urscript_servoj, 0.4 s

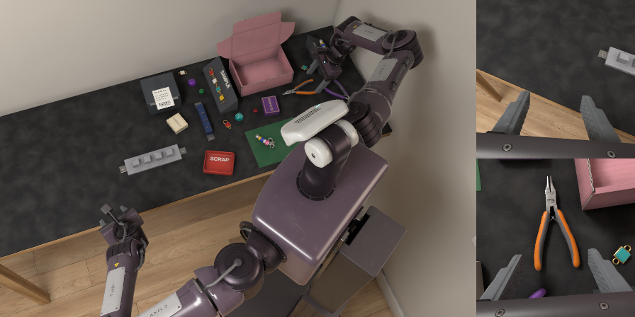R joints 50 85 -90 66 -43 33 -157, 359 -593 45, 21 31 -93, 82 -58 0, 76. L joints 85 74 -122 118 -9 -31 -84, 516 255 138, 69 -15 -71, -21 -98 0, 60. Torso joints 859. Base. Camera -59 425 1521, 26 -36 -90, -78 -62 2
servoj([0.8735, 1.4905, -1.5723, 1.1493, -0.7455, 0.5749, -2.7335]) # right
rq_move(79) # right
servoj([1.4753, 1.2877, -2.1270, 2.0579, -0.1566, -0.5483, -1.4682]) # left
rq_move(116) # left
set_torso([0.859])
set_base([0.000, 0.000, 0.0000])

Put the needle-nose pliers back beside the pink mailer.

servoj([0.9629, 1.6059, -1.4830, 1.2611, -0.9428, 0.5359, -2.7831]) # right
servoj([1.4754, 1.2869, -2.1267, 2.0572, -0.1577, -0.5483, -1.4672]) # left
rq_move(114) # left
